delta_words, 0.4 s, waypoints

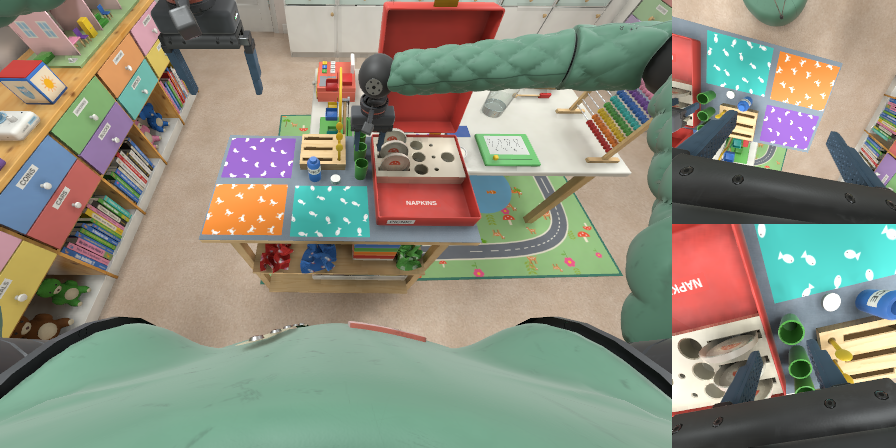R 96 552 573, 0 100 0, -100 0 1, 55. L -202 286 448, 0 100 0, -100 0 0, 110. Base. Head 0 60. Camera 1448, 0 87 49, 100 0 0

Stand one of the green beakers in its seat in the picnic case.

R left 9 down 8 ccw 15 L right 0 B500500500
